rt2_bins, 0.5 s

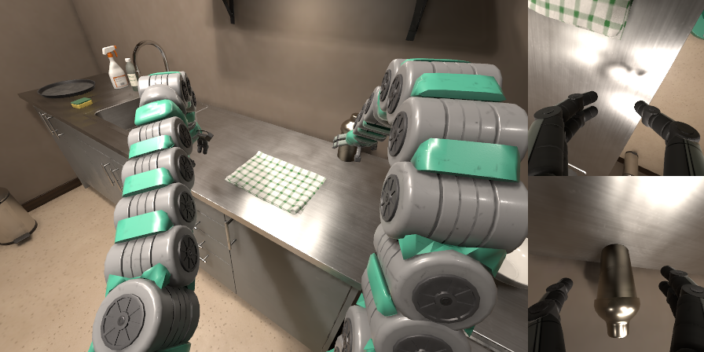R 652 -598 122, 61 -38 -70, 53 85 0, 122, tips 0 -70 146, 12 69 147, -12 69 146. L 796 -32 103, 23 -8 -97, -76 61 -23, 50, tips 0 34 146, 12 -33 147, -12 -33 147. Camera 31 -28 593, 74 -25 -63, -32 -95 0

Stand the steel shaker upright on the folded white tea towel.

0 158 109 121 128 128 128 8 128 128 128 128 128 128 128 128 128 128 128 128 128 128 128 154 128 128 128 128 128 128 128 128 128
